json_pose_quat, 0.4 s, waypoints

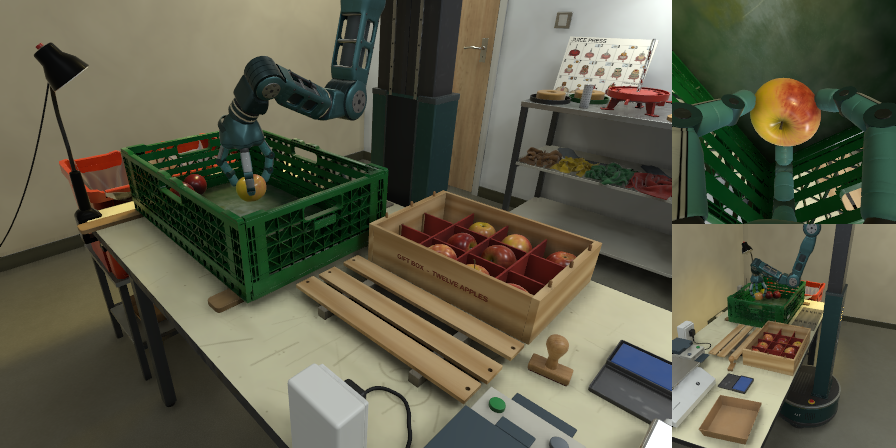R 433 -16 176, -9 -4 -99, -53 85 1, 59, tips 0 -37 152, 34 20 152, -32 19 152. Base. Camera 893 797 532, -59 -67 -45, -75 67 0
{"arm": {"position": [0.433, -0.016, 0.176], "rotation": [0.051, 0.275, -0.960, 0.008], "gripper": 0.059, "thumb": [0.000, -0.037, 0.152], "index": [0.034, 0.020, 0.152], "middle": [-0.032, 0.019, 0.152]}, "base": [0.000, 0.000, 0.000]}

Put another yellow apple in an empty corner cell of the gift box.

{"arm": {"position": [0.403, 0.085, 0.242], "rotation": [0.052, 0.490, -0.870, 0.010], "gripper": 0.045, "thumb": [0.000, -0.022, 0.148], "index": [0.013, 0.008, 0.145], "middle": [-0.011, 0.007, 0.144]}}
